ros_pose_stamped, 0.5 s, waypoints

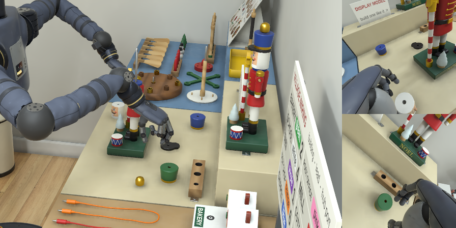R 583 -191 143, 0 0 -100, 100 3 0, 37, tips 16 21 125, 24 73 126, 7 73 125, -10 40 66, -21 39 60. L 416 249 90, -9 -37 -92, -97 23 0, 49, tips 15 -3 125, 15 -89 125, 6 -44 74, -10 -40 66, -21 -39 60. Base. Camera 668 -1728 953, -2 90 -42, 100 5 5
right_pose: {position: {x: 0.5828, y: -0.1906, z: 0.1426}, orientation: {x: 0.696, y: 0.718, z: -0.001, w: 0.000}}
right_gripper: {position: 0.0374}
right_thumb: {thumb_x: 0.0156, thumb_y: 0.0206, thumb_z: 0.1249}
right_index: {index_x: 0.0236, index_y: 0.0733, index_z: 0.1260}
right_middle: {middle_x: 0.0068, middle_y: 0.0726, middle_z: 0.1255}
right_ring: {ring_x: -0.0099, ring_y: 0.0401, ring_z: 0.0658}
right_little: {little_x: -0.0211, little_y: 0.0392, little_z: 0.0599}
left_pose: {position: {x: 0.4162, y: 0.2488, z: 0.0900}, orientation: {x: 0.609, y: -0.769, z: 0.120, w: 0.154}}
left_gripper: {position: 0.0490}
left_thumb: {thumb_x: 0.0155, thumb_y: -0.0026, thumb_z: 0.1249}
left_index: {index_x: 0.0154, index_y: -0.0895, index_z: 0.1255}
left_middle: {middle_x: 0.0060, middle_y: -0.0437, middle_z: 0.0741}
left_ring: {ring_x: -0.0097, ring_y: -0.0402, ring_z: 0.0659}
left_little: {little_x: -0.0214, little_y: -0.0387, little_z: 0.0596}
base: {forward: 0.0000, left: 0.0000, turn_left: 0.000}

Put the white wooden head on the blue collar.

right_pose: {position: {x: 0.5826, y: -0.1907, z: 0.1428}, orientation: {x: 0.693, y: 0.721, z: -0.002, w: 0.003}}
right_gripper: {position: 0.0378}
right_thumb: {thumb_x: 0.0157, thumb_y: 0.0198, thumb_z: 0.1249}
right_middle: {middle_x: 0.0067, middle_y: 0.0727, middle_z: 0.1254}
right_ring: {ring_x: -0.0099, ring_y: 0.0400, ring_z: 0.0658}
right_little: {little_x: -0.0208, little_y: 0.0393, little_z: 0.0600}
left_pose: {position: {x: 0.4159, y: 0.2489, z: 0.0903}, orientation: {x: 0.606, y: -0.772, z: 0.117, w: 0.150}}
left_gripper: {position: 0.0391}
left_thumb: {thumb_x: 0.0155, thumb_y: -0.0074, thumb_z: 0.1248}
left_index: {index_x: 0.0154, index_y: -0.0852, index_z: 0.1254}
left_middle: {middle_x: 0.0062, middle_y: -0.0434, middle_z: 0.0747}
left_ring: {ring_x: -0.0098, ring_y: -0.0401, ring_z: 0.0660}
left_little: {little_x: -0.0212, little_y: -0.0387, little_z: 0.0596}
base: {forward: -0.0005, left: 0.0000, turn_left: -0.001}
